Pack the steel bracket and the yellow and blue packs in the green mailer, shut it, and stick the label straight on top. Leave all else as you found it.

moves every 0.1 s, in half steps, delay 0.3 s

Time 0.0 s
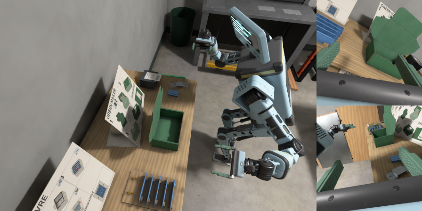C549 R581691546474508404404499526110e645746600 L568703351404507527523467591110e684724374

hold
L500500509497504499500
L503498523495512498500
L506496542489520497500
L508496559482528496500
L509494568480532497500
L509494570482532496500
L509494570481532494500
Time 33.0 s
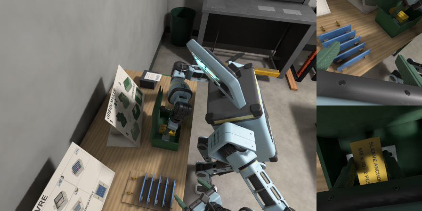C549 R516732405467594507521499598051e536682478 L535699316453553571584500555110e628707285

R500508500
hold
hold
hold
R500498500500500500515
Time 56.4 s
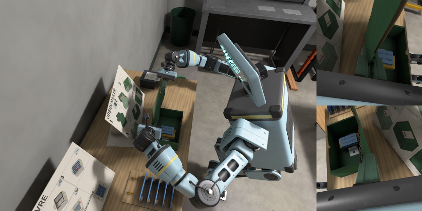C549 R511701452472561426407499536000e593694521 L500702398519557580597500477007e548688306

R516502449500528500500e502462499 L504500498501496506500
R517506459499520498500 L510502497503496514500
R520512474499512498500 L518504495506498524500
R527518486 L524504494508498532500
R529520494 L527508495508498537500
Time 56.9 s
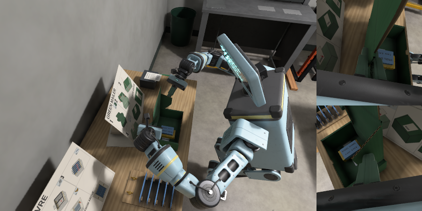C549 R519702440450561439422500563000e598688527 L500702398517557580597502477007e549689305

R527524495 L527510495508500537500
R524526494 L527512495508500537500
R522528495 L526514493510500536500
R520528496 L526516493510500536500
R518530495 L524518494509500534500
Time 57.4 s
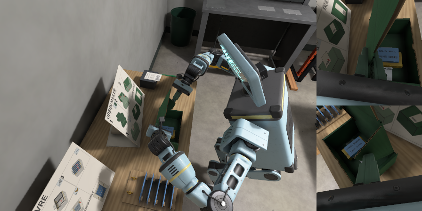C549 R526707436447561441426500567000e600688529 L507703396499555584592533479007e559691296

R515532494 L523520497507502535500
R515532499 L522522495507502535500
R519522510502500499500 L520520496507500530500
R524508524504500498500 L516518496505500522500
R530480532504500498500 L511512499503500514500
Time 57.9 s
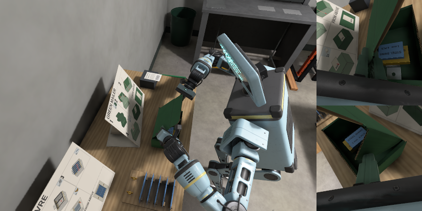C549 R532715435447561441426501567000e601692532 L513707395481544588575565483007e572695288

R535450532504500498500e530458527 L504508500
R534424518503500496500 L502504499503502501500
R531406504
R525406487
R517414476 L500502500501500497500
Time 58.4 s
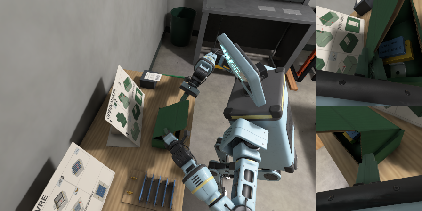C549 R539712441448563443426500567000e607690537 L516710394473536589560579486007e580696285

R503438453
R491460430
R479480412e453466432
R468494401e449472421
R468504400e450480413
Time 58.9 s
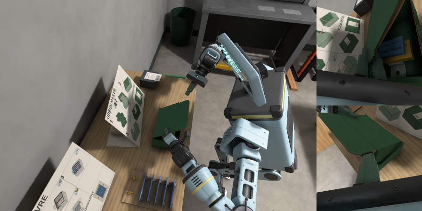C549 R544690436449564443426500567000e606676533 L517711394473536589559579486007e580696285

R475510405 L499502498
R488520421
R500528439
R514538461
R523546479
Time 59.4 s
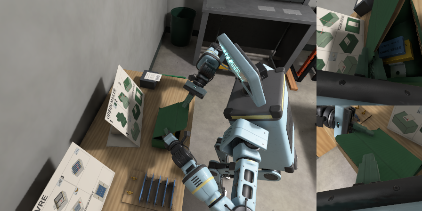C549 R537688411449565443426500567000e593669512 L517710394473536590560579486007e580697285

R521554489
R516562492
R505566497
R492566502e493534504
R479562507e495530503
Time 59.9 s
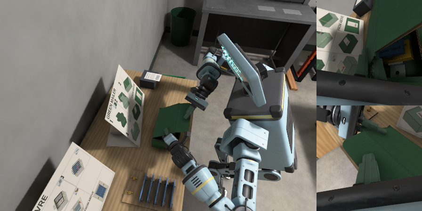C549 R540698401448564443426500568000e589672506 L517711394474536590559579485007e580697285

R468558508e494528501
R466552509e496530500 L500500500504498503500
R472542508 L504506498506498511500
R489536506 L510514497508500519500
R503528501 L512518498508502523500
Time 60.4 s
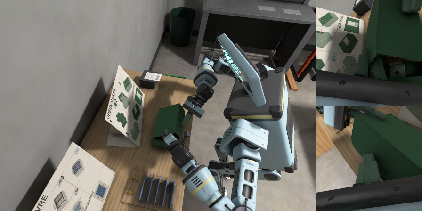C549 R537713401448564443426500567000e587680507 L517711394473536589559579486007e580697285

R515514499 L514518497507502521500
R525496496 L512516498505502518500
R529470496 L509512500503502510500
R528450497 L506508499502502504500
R507444501
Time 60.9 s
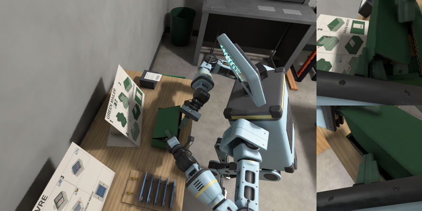C549 R537721401449564443426501567000e587685507 L518714394467526591543590491007e585700283

R485448506e507464501
R461464516
R446484522
R448504521
R458514515
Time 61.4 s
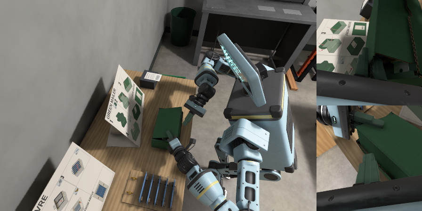C549 R539708402448564443426500567000e588677507 L519715393466523591537592491007e586701283

R476516510
R493514504
R498508501
hold
hold
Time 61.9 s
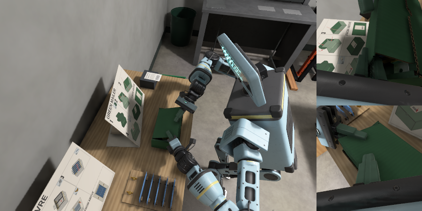C549 R528710406449564443426500567000e588680507 L519715393466523591537592491007e586701283

L502502499501500497512
hold
hold
hold
L501500502502500499500
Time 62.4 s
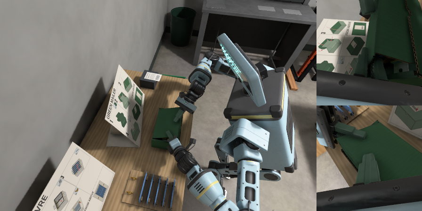C549 R528710406449564443426500567000e588681508 L519716393466523591538592491015e586701283

hold
hold
L503496489
L508494477
L514490463
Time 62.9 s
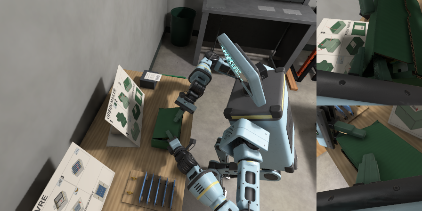C549 R528710406449564443426500567000e588681508 L519716393466522591538592492019e587701283

L519486454
L517474450
L516464453
L513464464
L509468475e523496497
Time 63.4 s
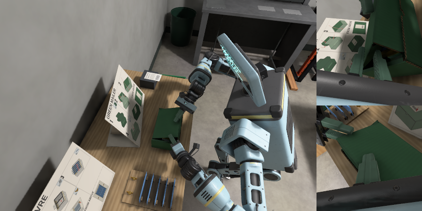C549 R528710406449564443426500567000e588681508 L523713385466523591538592492019e596705282

L502480487e508492498
L501494497e504498498
Le502502499
hold
hold
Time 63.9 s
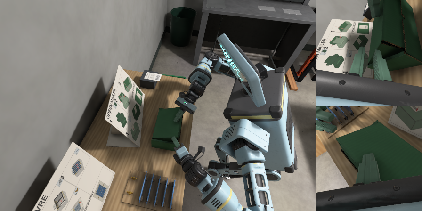C549 R528710406449564443426500567000e588681508 L525706377466523591538592491019e604707281

hold
R500502500
L497500499
hold
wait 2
R504512498 L496502502499500494500
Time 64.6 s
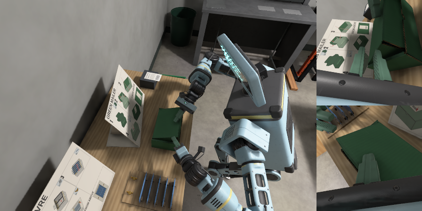C549 R528711406449564443426500567000e588681508 L525705377466523591538592492019e604707281

R508522498 L492502502499498485500
R510532497 L488500502497496477500
R512540498e499514503 L485500501496496471500
R512542498 L483500502496498466500
R510538497 L485500501496498466500
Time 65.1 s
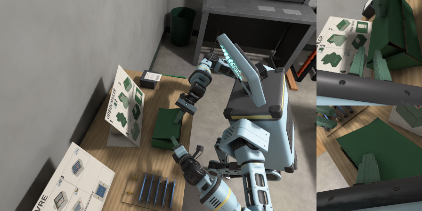C549 R529714406448564443426500567000e587682508 L524706378467526591545589491019e603706281

R506530499 L485500501495496469500
R504524498 L486500503495496469500
R502518499 L486500503497496468500e462494509
R502512499 L486500503497496468500e463498511
L487498500496496475500
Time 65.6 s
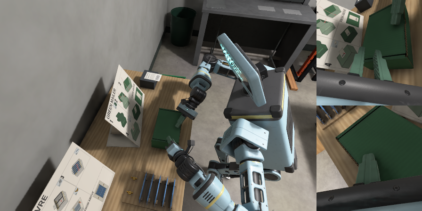C549 R532723405449564443426500567000e587687509 L520706378474539588570571489019e594698281

R498512501 L489500501497498481500
hold
hold
hold
R498498505501500497530 L496500500498500492507
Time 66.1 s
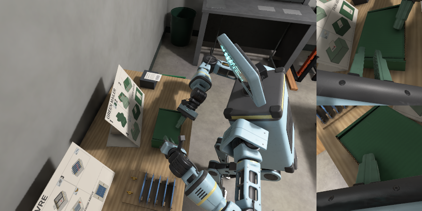C549 R532724405448563442426500567000e587689509 L517706379482547586585552489019e585697283

R501484511498500496500 L491500500498498483500
R505464522493500495500e514482527 L488498502497496472500
R511454535487502493500e521484541 L488498502496496466500
R518458552481502490500e533504562 L487498505495496464500
R523472565475500486500e544518574 L484498504493496465500
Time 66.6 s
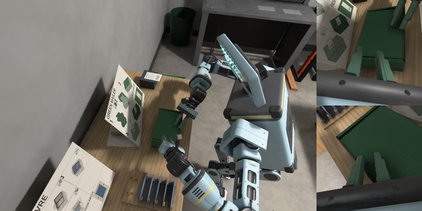C549 R533720408450563441426504567030e589687512 L515706379487550585591541490026e581696284

R525480577470500486500 L486498503495498469500
R528484583468502485500 L490500503497498472500
R529488586467502484500 L492502502498498479500
R529486586467500484500 L494498501497498486500
R529488586467500484500 L496498500498498492500
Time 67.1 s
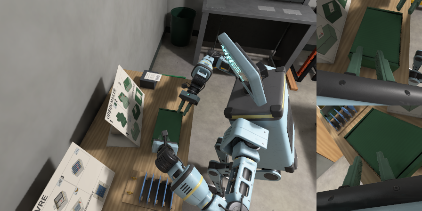C549 R539712426455553428429528565030e602693532 L512705379501556583599510491026e571693289

R528488587467502484500
R528488587467502484500 L500500500499500498500
R525488586467502484500 L500500500
R520488585467504484500
R513490581468506483500
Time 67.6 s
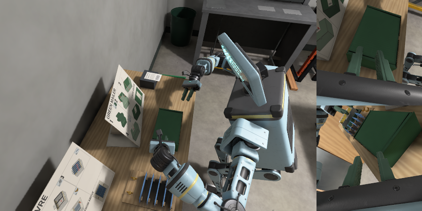C549 R546709447460536416436555554030e619705546 L511705379505557582600503492026e569692290

R503492575471510484500
R491494568476516483500
R479498563477520483500
R473500560478522484500
R468502560480526483500
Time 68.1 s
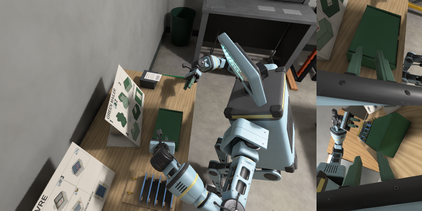C549 R550706469458517411450578539030e638717552 L511705379505557582600502492026e568692290

R465504559481528481500
R464502557482526482500e514490509
R464502557480526483500e512486510
R464502557480528483500
R465502559482528482500
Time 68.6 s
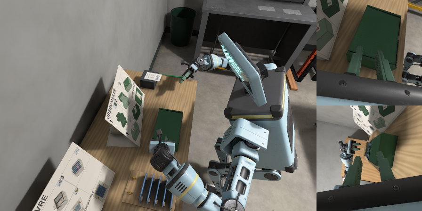C549 R542707486440509421473591531030e645718554 L511705379505557582600502492026e568692290

R465506559482526482500
R465504559482526482500
R465504559482528482500
R466504561482528482500
R468506560482528482500
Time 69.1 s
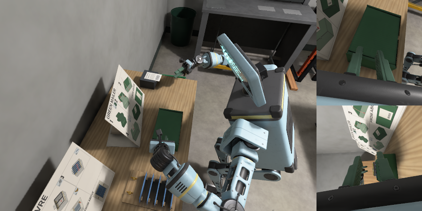C549 R532708502423507437495598518030e648714556 L511705379505557582600502492026e568693290

R469506557482526482500
R475504547485522485500
R482504534490516489500
R490502519495508494500
hold
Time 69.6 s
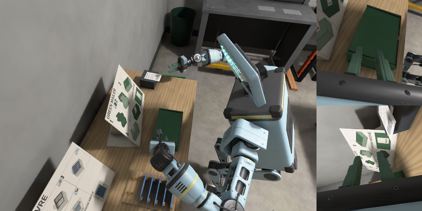C549 R523709519410512457515599498030e647702558 L511705379505557582600502492026e568693290

R500500500500500500500
hold
hold
R496516497
R491536496
R485552492
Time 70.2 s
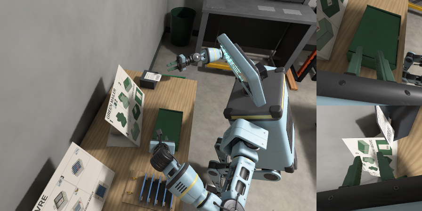C549 R521709521409514460517598495030e647700558 L511705379505557582600502492026e568693290

R480556488
R475550486
R472536485
R473520487
R473508487
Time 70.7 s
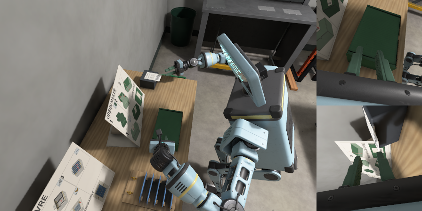C549 R518721519409514460517598495030e644707556 L511705379505557582600502492026e568693290

R473504487
R475502491
R480500492
R486500494
hold
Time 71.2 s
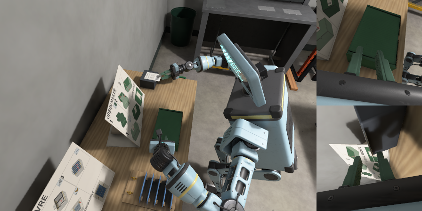C549 R510725515409514460517598495030e636712553 L511705379505557582600502492026e568693290

hold
R500500500
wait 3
R500500500500500500470
hold
hold
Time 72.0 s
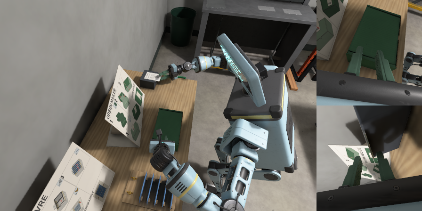C549 R508725514409514460517598496030e633712552 L511705379505557582600502492026e568693290

hold
hold
hold
hold
hold
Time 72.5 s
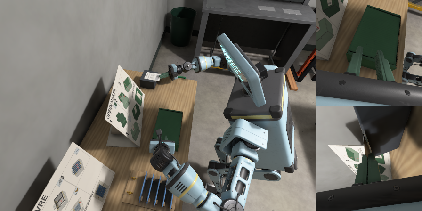C549 R508725514409514460517598496000e633711552 L511705379505557582600502492026e568693290

R501488497
R503474494
R508458485
R509446475
R511442460
R513448443500498500500
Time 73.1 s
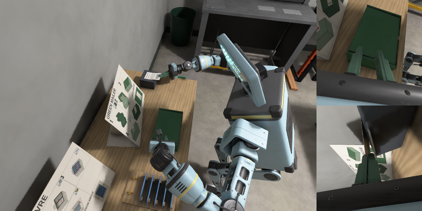C549 R508722514409514460517598496000e632708553 L510705380505557582600502492026e568693290

R515462425
R517476412
R520486404500498500500
R521494398
R520498397502498499500e455436453
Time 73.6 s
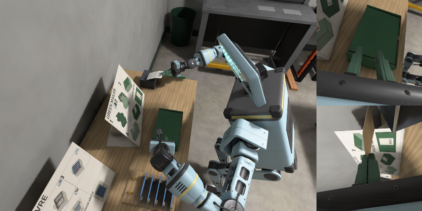C549 R511709501410513459516599495000e630685552 L511705379505557582600502492026e568693290

R519498395502496499500e455450453
R520498392e453468454
R521500394499498498500e453476453
R521498394e451488454
R521498394500498500500e450490447
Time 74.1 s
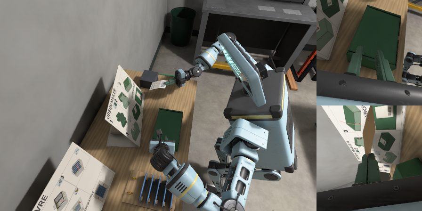C549 R517706473410513458517599496000e620666542 L511705379505557582600502492026e568693290

R523498393500496500500e449486437
R521498394e451478429
R521498394500498500500e452480421
R521498394500498500500e455486418
R521498394e459490418
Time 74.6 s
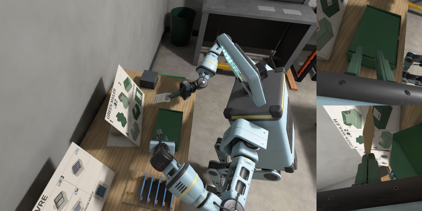C549 R523706442411514456517598496000e603660523 L511705379505557582600502492026e568693290

R521498398500498500500e463494413
R517498416e474494430
R514498441498498501500e483498450
R507500471
R503500492
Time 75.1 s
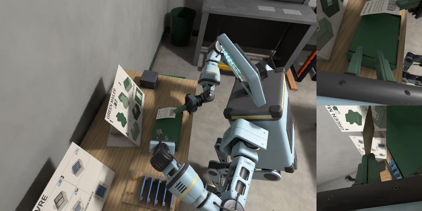C549 R528705416412514455517598497000e594658504 L511705379505557582600502492026e568693290

hold
hold
R500510500
R500520500
R499530503
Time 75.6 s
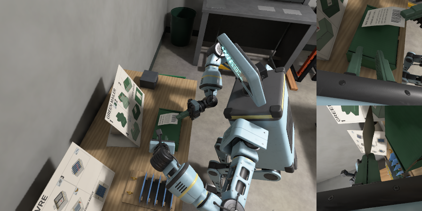C549 R530705408412513454517599496000e592657498 L511705380505557582600502492026e568693290

R499534503
R503534501
R504530500e492514493
R506526499e494510492
R505522497
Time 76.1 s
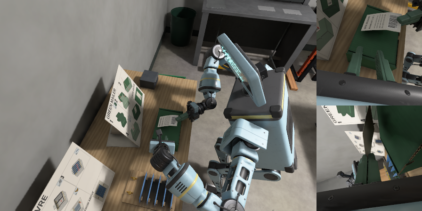C549 R530712408412513454517599496000e589664498 L511705379505557582600502492026e568693290

R504518498
R501512502
R501506502
hold
hold
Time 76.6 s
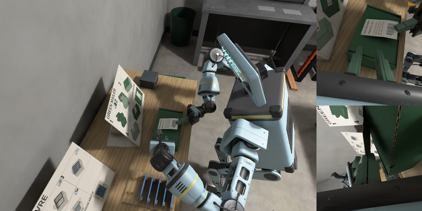C549 R531718408412513454517598496000e587667496 L511705379505557582600502492026e568693290

R500502500500500500513
hold
R500500500
hold
hold
